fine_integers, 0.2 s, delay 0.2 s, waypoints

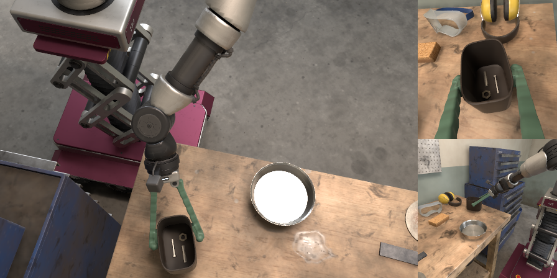R 391 -521 77, 30 -71 -63, -92 -38 -1, 80. Camera 484 -634 932, -8 38 -92, 98 21 0
39129,-52058,7717,20589,-13851,9830,8006

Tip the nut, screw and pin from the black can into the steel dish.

42866,-48180,12551,21260,-16469,9667,7184
